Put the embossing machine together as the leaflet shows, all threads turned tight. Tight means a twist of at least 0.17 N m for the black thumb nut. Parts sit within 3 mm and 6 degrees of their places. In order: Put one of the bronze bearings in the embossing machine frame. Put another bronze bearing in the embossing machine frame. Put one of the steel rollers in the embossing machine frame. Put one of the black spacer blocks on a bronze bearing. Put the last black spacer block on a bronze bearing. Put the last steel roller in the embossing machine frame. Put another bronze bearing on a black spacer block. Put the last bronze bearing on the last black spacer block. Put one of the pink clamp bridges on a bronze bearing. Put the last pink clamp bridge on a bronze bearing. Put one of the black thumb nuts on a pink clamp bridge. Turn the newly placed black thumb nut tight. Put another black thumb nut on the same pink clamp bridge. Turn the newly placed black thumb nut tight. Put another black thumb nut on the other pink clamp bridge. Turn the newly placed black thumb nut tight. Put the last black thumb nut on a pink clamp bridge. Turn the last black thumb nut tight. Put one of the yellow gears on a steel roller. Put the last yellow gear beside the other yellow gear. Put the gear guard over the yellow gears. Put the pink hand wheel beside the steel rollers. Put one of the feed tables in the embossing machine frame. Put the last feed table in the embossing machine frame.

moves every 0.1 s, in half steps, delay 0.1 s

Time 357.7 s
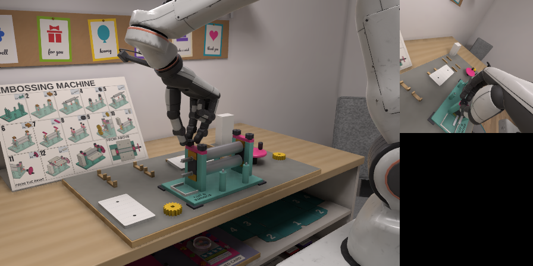C515 R497558473501600502566497575017t519548675i534584678m508589679r486562579l469560572e569462406

Rt500499500m500500499
Rt501499500i500503500r500499502l500499502
Rm500498499r501496508l500497507
Rt502498501r500498506l500498505
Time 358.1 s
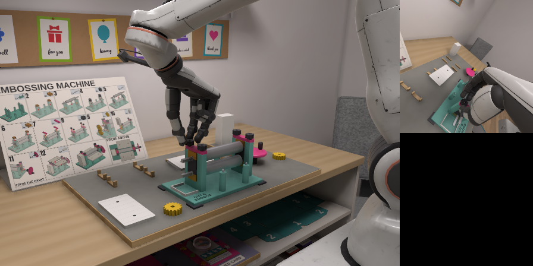C515 R497558473501600502567497575021t519546675i534587678m508590678r486561581l469559573e569462406

Rm501499500r500498509l501498507
R503496500i500501500r499499506l501500504
R504478499500502500500r500499507l501500502
R509462497r500500503l500500502
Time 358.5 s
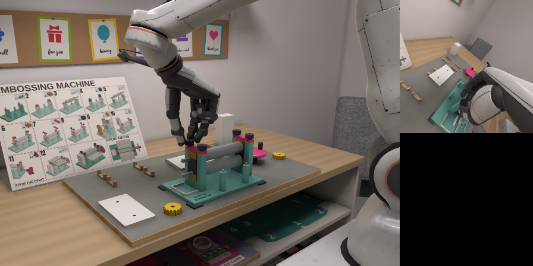C515 R497558473502600502567497574024t521544676i534589678m509589678r486557591l469557581e569462406

R507470499r500500502l500500502
R504490499
R503500500l501499502
hold
hold
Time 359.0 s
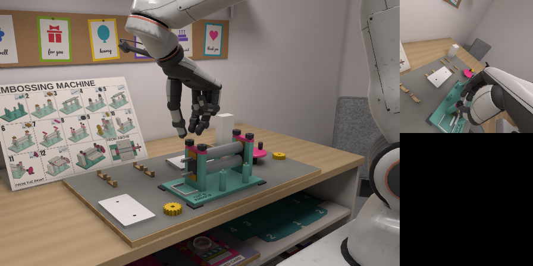C515 R498553473502600502567497574024t521544676i534589678m509589678r486557594l469556584e571462405

hold
Rt500498500i499503501m500499500
Rt500486503i498517504m499489492
Rt500465504i496534504m498474466
Rt501455501i493548499m499475445
Rt501456496i494541495m501485446
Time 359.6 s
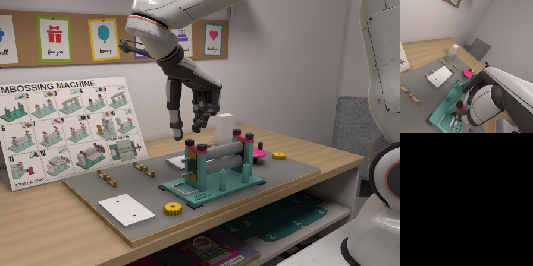C515 R498553473502600502567497574050t521521680i531615682m507568655r486557594l470556584e571462405

Rt501472495i492525495m502498463
hold
Ri496502499
Rm500500498
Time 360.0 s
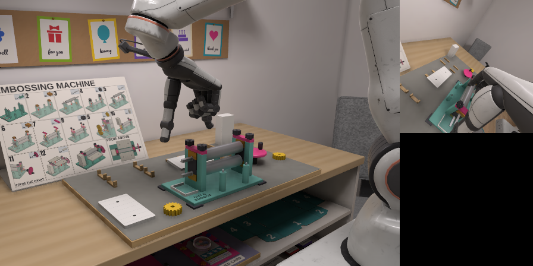C515 R498553473502600502567497574097t522485676i522645677m509562607r486557594l470556584e571462405

R510496507500494500500t499505501i499494501
R525492520501484504500t500511501i500488501
R545486535504474507500t500513501
R560482545505466509500t500512500i500491500
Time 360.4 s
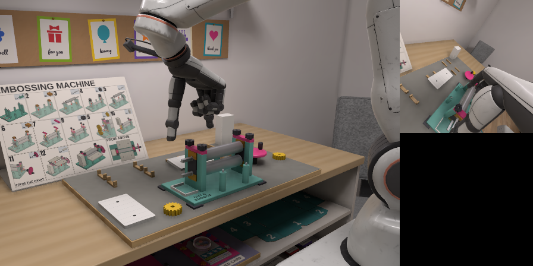C515 R501552476500600503561498579085t522493677i522637678m509562606r486557594l470556584e575461404

R568482551505460511500t500511500i500489500
R571482554507458513500t500512500i500487500
R571482557507458513500t500512500i500489500
R568486554505460511500t500511500i500488500
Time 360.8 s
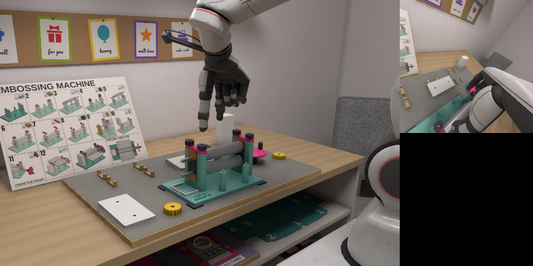C515 R515549487490599504534499594063t522508677i522623678m509562606r486557594l470556584e594458395

R563490551504464510500t500510500i500488500
R554490545504468510500t500510500i500488500
R546492539504474510500t500510500i500490500
R539494532504478507500t500509500i500495500
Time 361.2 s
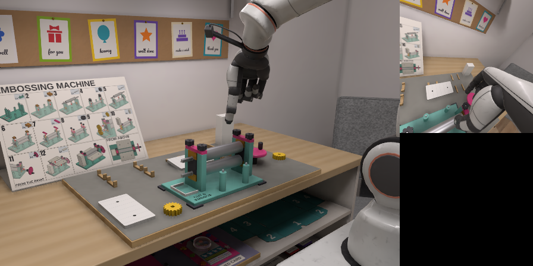C515 R527547498482598501507500600043t522521677i522609678m509562606r486557594l470556584e602459385

R535496528503482506500t500499500
R532496525501484504500t500504499i500493499m500500498r500500498l500500499
R529498525501484504500t500503500i500498500m500500499r499500500l500500501
R525498523501486504500t500505500i500497500r500500499l501500500
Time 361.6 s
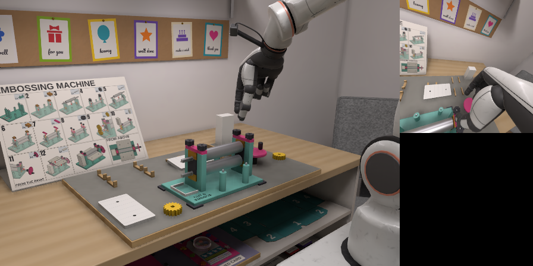C515 R534547504478597499492500600035t522526676i522602678m509562605r486557593l470556584e601460382

R526500522501486504500t500510499i501492499m500500497r500500497l501500497
R526502522500486506500t500501500i499500500m500500501r500500501l501500500
R526504522500486506500t499499500i499503500l500500501
R526506522498484504500
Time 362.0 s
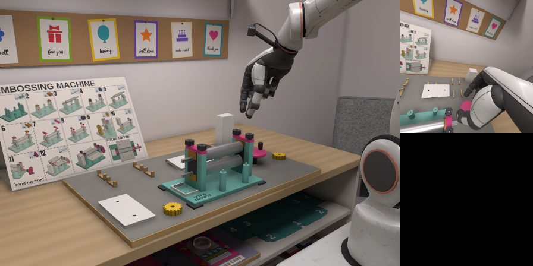C515 R539547508474597496481499598026t522532676i522599678m509561604r486557592l470556583e597459384

R528508523498482504500
R529510527500480506500t500499500
R533514529498478507500
R536518532497476506500
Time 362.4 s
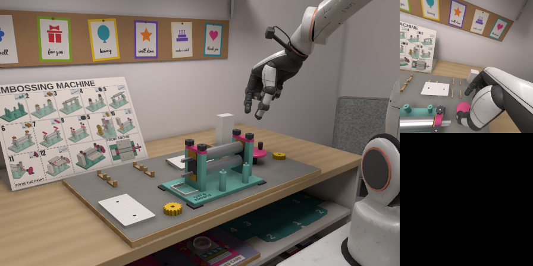C515 R545549514472595491467500595032t521530676i521603678m509561605r486557594l470556584e594459391

R539526535497474506500
R543534539497470508500
R546544542496464510500
R546554542493462510500
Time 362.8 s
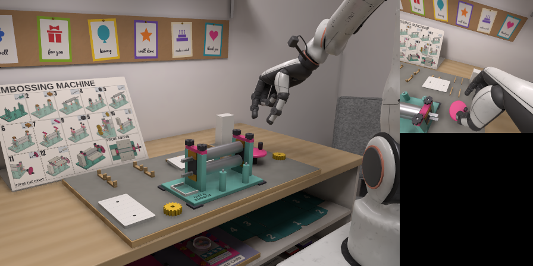C515 R554555521470593481447500585032t521529676i521603678m509561605r486557594l470556584e594459408

R543560542491462508500
R542560540491460508500
R539562538493460507500
R536562535491462505500
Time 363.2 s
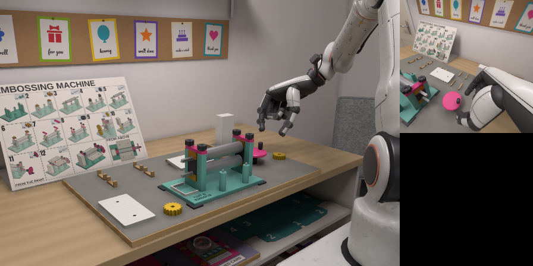C515 R563568530472590466424500565032t521529676i521603678m509561605r486557594l470556584e598468436

R535560533491464505500
R529556530491468505500
R519550520493478504500
R511538509496488501500
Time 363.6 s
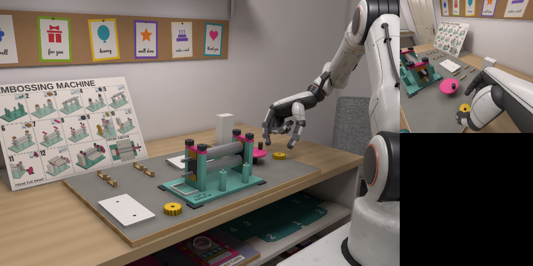C515 R571581537478586454410500543032t521529676i521603678m509561605r486557594l470556584e603486459

R504518502500494500500
hold
hold
hold
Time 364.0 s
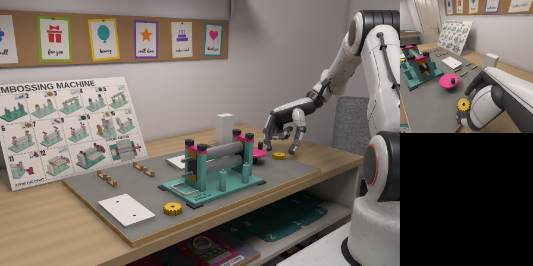C515 R572585538480586452408500539032t521529676i521603678m509561605r486557594l470556584e604493465

hold
R499496496
R497496494
hold
hold
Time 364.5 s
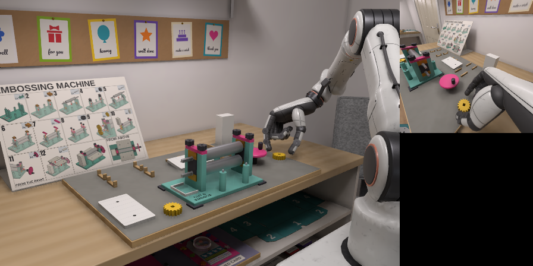C515 R571585537480586452408500539032t521529676i521603678m509561605r486557594l470556584e604492464

R499508499
R499518499
R499520499
R500514497
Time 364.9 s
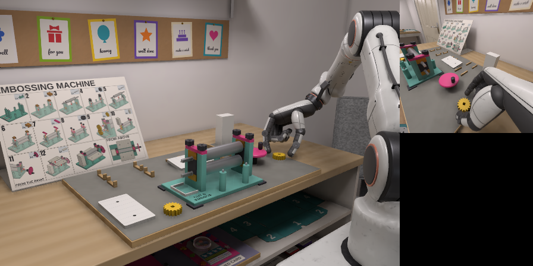C515 R571588537480586452408500539032t521529676i521603678m509561605r486557594l470556584e604493465

R500506497
hold
R500500497t500505500i500496500
hold
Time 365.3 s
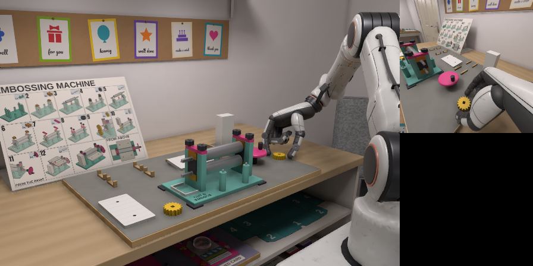C515 R571589537480586452408500539032t522529676i521603678m509561605r486557594l470556584e604494466

Ri500496500
Rt499504500i500495500
Rt499504500
Rt499504500i500495500
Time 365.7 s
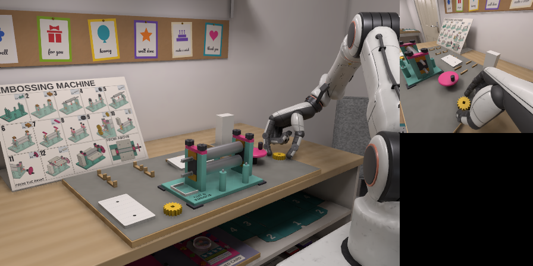C515 R571589537480586452408500539026t522533677i522599678m509561605r486557594l470556584e604494466

Rt499505500i500495500
Rt499505500i500495500
Rt499506500i500495500
Rt499507500i500495500
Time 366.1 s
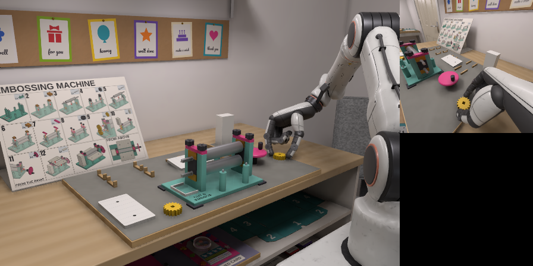C515 R571589537480586452408501539021t523535677i522594678m509561605r486557594l470556584e604494466

Rt499504499i500498499
Rt499508498i500494498m500500498r500500498l501500498
Rt499513497i501489497m500499495r500500496l501500496
Rt500515496i502488497r500500496
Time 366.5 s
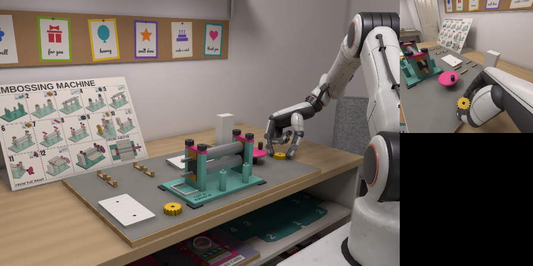C515 R571589537480586452408501539020t523536677i522592678m509562605r486557593l470556584e604494466

Rt500516496m500500495r500500496l501501496
Rm500500495r500500496l501501496
Ri501488497r500501496
Rm500500496r500501496l500501497
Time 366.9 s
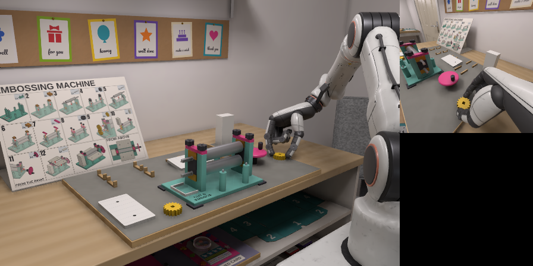C515 R571589537480586452408501539018t523537677i522591678m509561598r486557587l470557578e604494466

Rm500500496r500501496l500501497
R500486497503502500500
R499460496504502499500m500500496r500501496l500501497
R499426496511504495500t500512497i501489497m500501497l500501497
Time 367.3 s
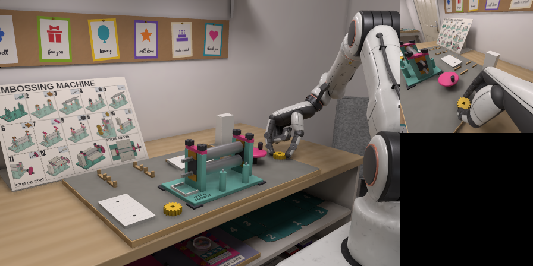C515 R571588537480586453408500540018t522538677i521592678m510561593r486558583l470558575e604493465

R499398493521506491500t500511498i501490498m500501497r499501497
R493384487527508488500t501512497i502488497m500502498r499502498l500501499
R486380480527508485500t501514497i502487496
R474394470526508486500m500502499r500502499
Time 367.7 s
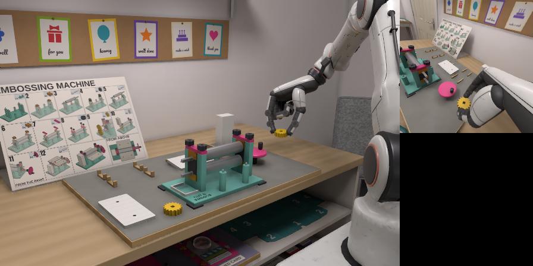C515 R570566537485594469411500545019t522538677i521592678m510563590r486559580l469559572e601478451

R457418452524508488500
R442436439523508486500i502487497
R432454429523506486500
R425468422523506486500
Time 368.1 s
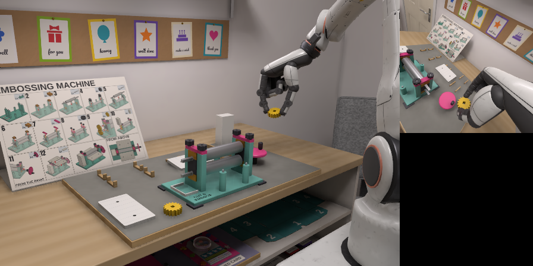C515 R560549527494599488414501551019t522538677i521592678m510564589r486560579l469560572e595464426

R421482418524508485500
R414490413526510484500
R418494418524508485500
R428496428520506486500
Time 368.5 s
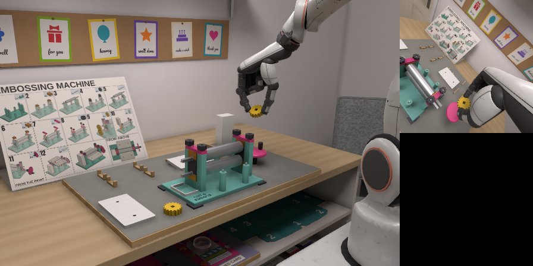C515 R543546510506600507417501556019t522538677i521592678m510564589r486560579l469560572e593458397

R442498442517506489500
R450500451514506492500
R456500454510504493500
R457500458510504493500
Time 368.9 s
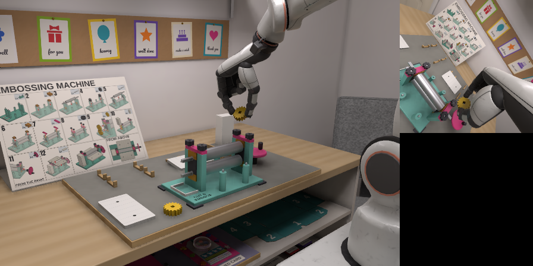C515 R531546498516597520420501560019t522538677i521592678m510564589r486560579l469560572e600460383

R460500461510504493500
R458500460509504492500
R457500458509504492500
R454500455511504492500
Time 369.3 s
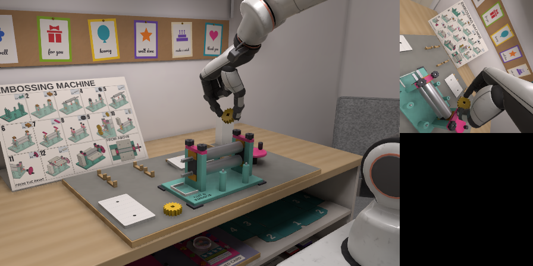C515 R522546489523594527422501563019t522538677i521592678m510564589r486560579l469560572e605460382

R449502449514504489500
R439502442514506486500
R431506436517508483500
R425510431519508482500
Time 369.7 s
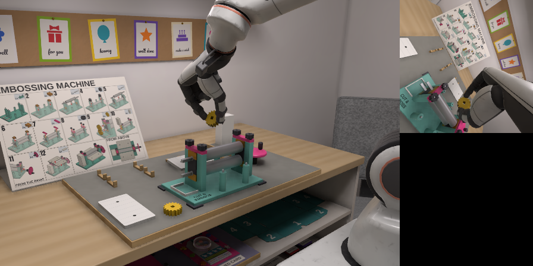C515 R510546478533588536425501566019t522538677i521592678m510564589r486560579l469560572e606460388

R422518428519508482500
R421532423519508479500
R425548428520508478500t502513497
R442570445520508478500
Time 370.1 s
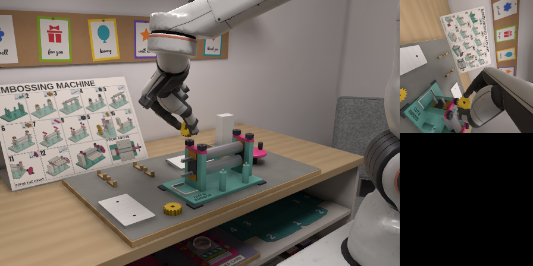C515 R493550462547575547429500571019t522538677i521592678m510564589r486561579l469560572e588459397

R461590465517508478500
R479606481516508476500
R493608496516508479500
R508586506513506485500
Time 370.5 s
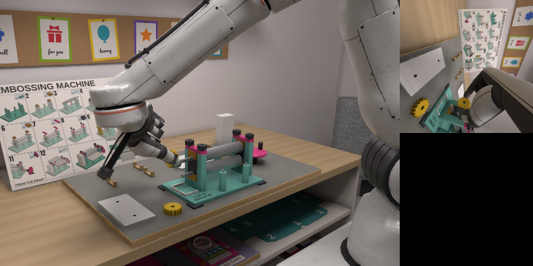C515 R485570455561558553434501575019t522538677i521592678m510564589r486561579l469560572e558466397

R518554513507504490500
R517522512
Rt501511498i502488497
R503498500t501510498i501489497
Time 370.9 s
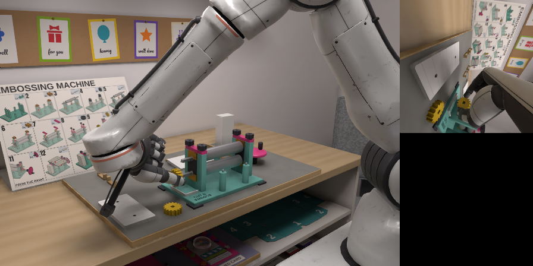C515 R488580457566551554436501577019t522538677i521592678m510564589r486561579l469560572e546472397

R501498499500500500500t501506499i501493498
Rm500499501r500500501l501499501
Rm499499502r500500502
R506500503497500497500t500507499m499499503l501499502
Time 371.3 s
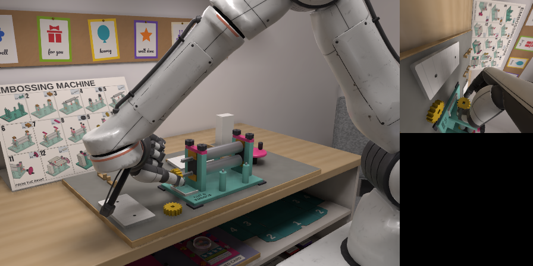C515 R488579457566551554436501577020t523537677i521592678m510564589r486560580l469559573e546472397

R507500504494500494500
R507500507
R508500506497502500500
R511498506
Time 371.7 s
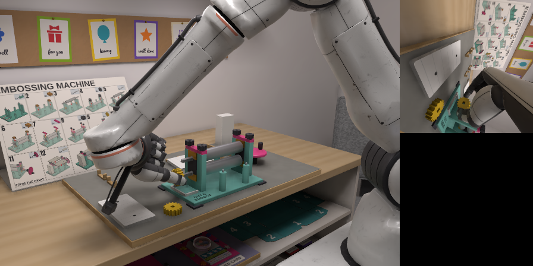C515 R489580458568551553436505577019t523537677i522592678m509563592r486560582l469559574e546472398

R511498506500500500500
R510498507
R510498507501500501500
R511498506504500504500
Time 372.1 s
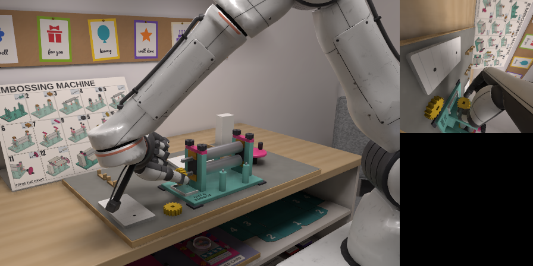C515 R491580459568551552437505577019t523537677i522592678m509563592r486560582l469559574e547472398

R511498506508500506500
R510498504
R511500506
R510498507
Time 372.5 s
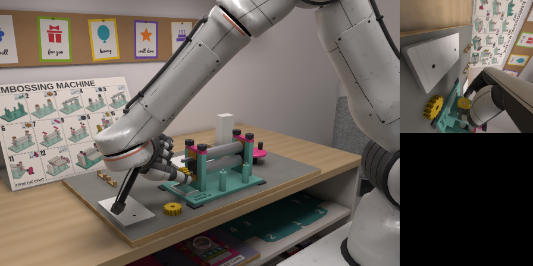C515 R492580460567551554437501577019t523537677i522592678m509563592r486560582l469559574e548471398

R510498507
R510498507
R511498506
R511498506
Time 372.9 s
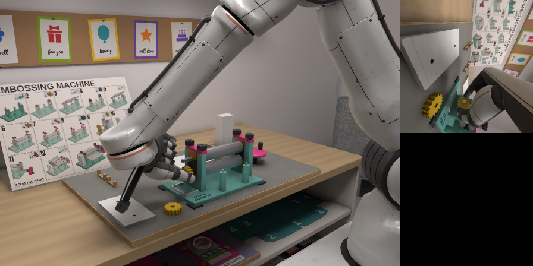C515 R494580462567551554437501577019t523537677i522592678m509563592r486560582l469559574e549470399

R508498506501500501500
R507498504
hold
hold
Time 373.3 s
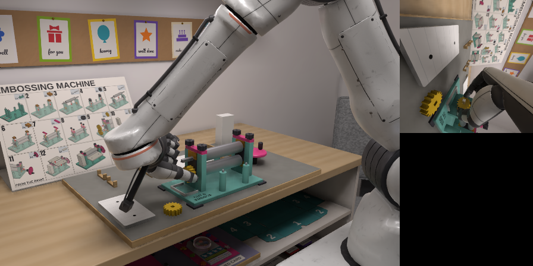C515 R496580463567551554437500577019t523537677i522592678m509563592r486560582l469559574e550470399

hold
hold
R503500500
R504500502
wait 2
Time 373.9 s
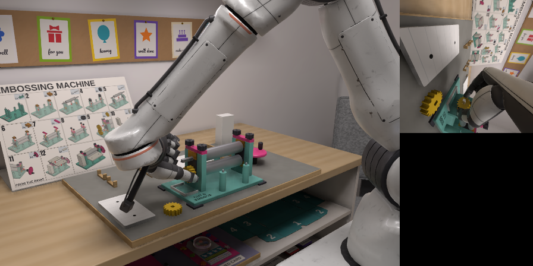C515 R496580463567551555437500577019t523537677i522592678m509563592r486560582l469559574e550470399

Rt500504499i500496499
Rt500501500i500499500
Rt500499500i500501500
R503498503t500498500i500501500
Rt500498500i500502500
Rt500497500i500503500
Rt500494500i500508500m500500503r500499502l500499502
Ri500508500m500499507r500497505l501497504
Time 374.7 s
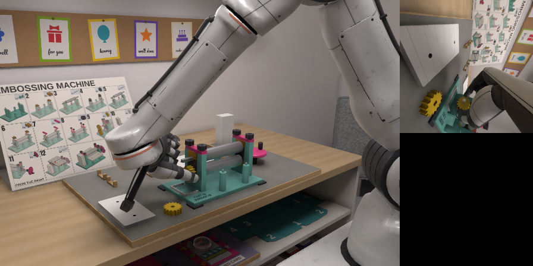C515 R496580464567551554437500577024t522534677i522595678m509563592r486560582l469559574e550470399

Rt499496499m500500506r500497506l501497505
Rm500500508r500496505l501497505
Rt499500500m500500507r500498504
Rm500499505r500500503l501500503
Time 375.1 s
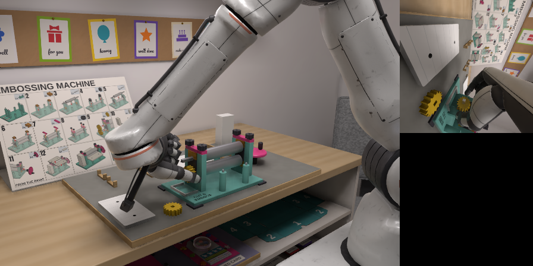C515 R496580464567551554437500577033t522529676i522603678m509563599r486557588l470555579e550470399

R503500500m500500503r500500503
Rl501500502
Rm500500501r500500502l500500502
Rr500501502
R499496496499498501500l500501501
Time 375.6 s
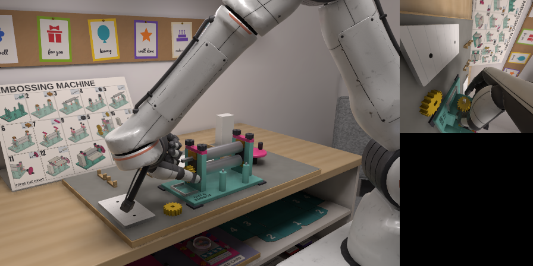C515 R496580464567551554437500577032t521529677i522603678m509562605r486556592l470554583e550470399

R490488484496492504500l500501501
R486482477490482510500
R495476480483470517500
R506472486477462522500
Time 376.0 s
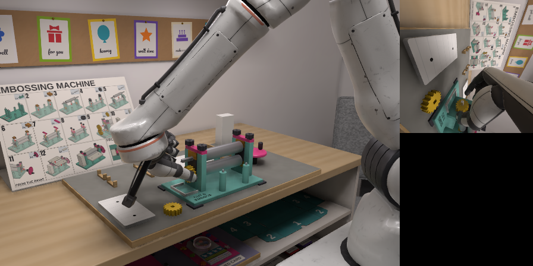C515 R493578460558557558429501571032t521529677i522603678m509562605r486557593l470555585e555467398

R510470487474458522500
R510472487471458519500
R509474489471462516500
R507476490471464514500
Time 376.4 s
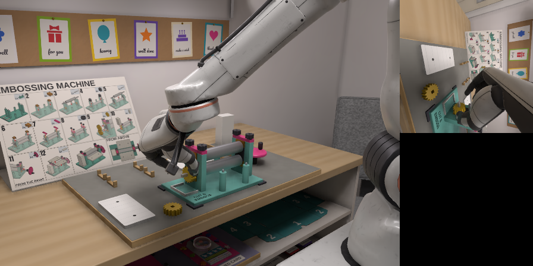C515 R493573457531575559411501545032t521529677i522603678m509562605r486557593l470555585e583459397

R507480490474466511500
R506482492477472508500
R504486493481478507500
R502488496483482505500
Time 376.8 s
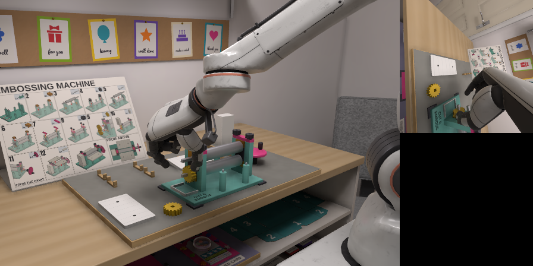C515 R493570454513586550403501523032t521529677i522603678m509562605r486557593l470555585e602459393

R503492497487486504500
R501494499491490503500
R503496497490490501500
R503496497490490501500
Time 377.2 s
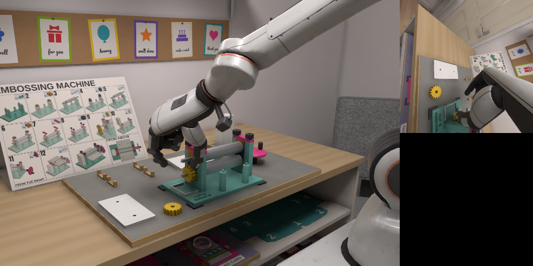C515 R492568453506590544401500512032t521529677i522603678m509562605r486557593l470555585e606459390

R500496497492490500500
R500498497492490500500
R502498496492490500500
R502498496492490500500
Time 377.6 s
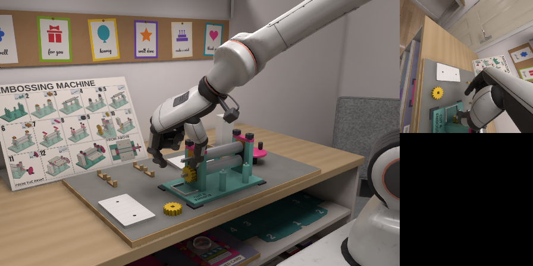C515 R492568452502592538400501504032t521529677i522603678m509562605r486557593l470555585e606460389

R502498496490490501500
R500498494489488500500
R502498493487484501500
R500500492486480500500
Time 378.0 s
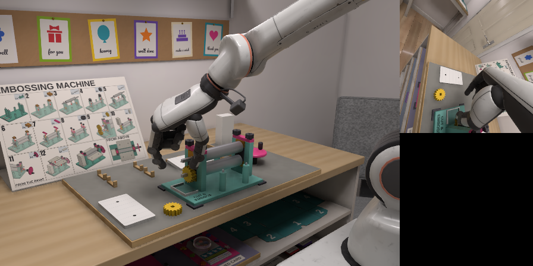C515 R492568451500595531400501495032t521529677i522603678m509562605r486557593l470555585e605459389

R500500492482476498500
R499504490476470495500
R496508490472464494500
R496514490469460491500
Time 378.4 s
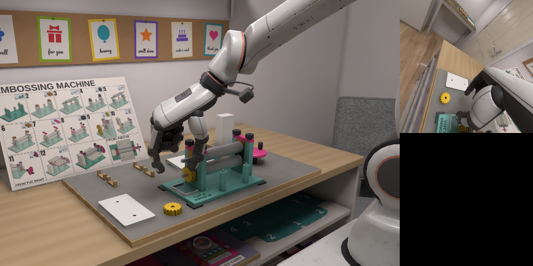C515 R492569448497599517403501475032t521529677i522603678m509562605r486557593l470555585e599459391

R496520493468456487500
R496524493466452482500
R496528493465452478500
R494530494467450474500
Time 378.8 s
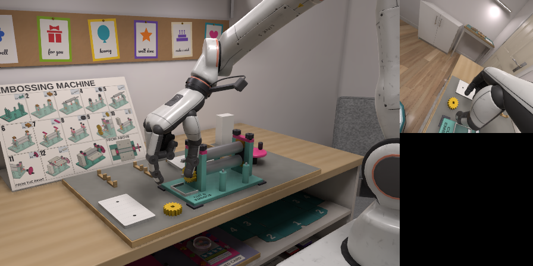C515 R491573444505600493418500443032t521529677i522603678m509562605r486557593l470555585e581460407

R493532493471450470500
R493532490475452468500
R495530489478454468500
R496530490482460470500
